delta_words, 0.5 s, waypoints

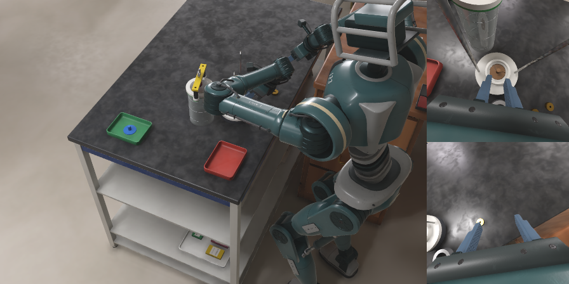R 274 1302 1552, -42 81 40, 70 1 72, 71. L 92 1309 1353, -54 81 23, 40 0 92, 27. Base. Camera 1415, -2 76 65, 100 3 0

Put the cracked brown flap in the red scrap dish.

R right 2 up 1 away 4 tipaway 0 L left 33 down 44 away 17 ccw 3 B500500500
